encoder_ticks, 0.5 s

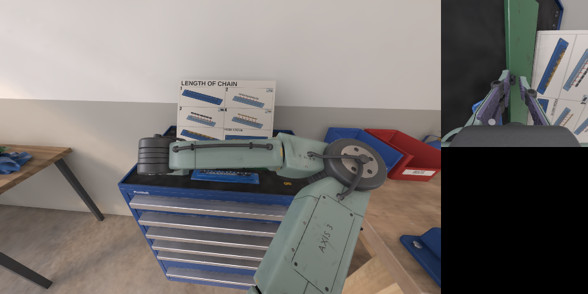R joints 49 111 -67 137 71 -95 5, 671 121 28, 76 -6 -64, 64 -4 77, 18. Torso joints 570. Base. Head 1 32. Camera 245 2 361, 84 2 -54, 2 -100 0
2601,3313,1289,3605,2860,971,2100,18,570,0,0,2048,2061,2416

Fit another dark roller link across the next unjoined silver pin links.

2598,3314,1315,3575,2907,962,2071,18,570,0,0,2048,2061,2416
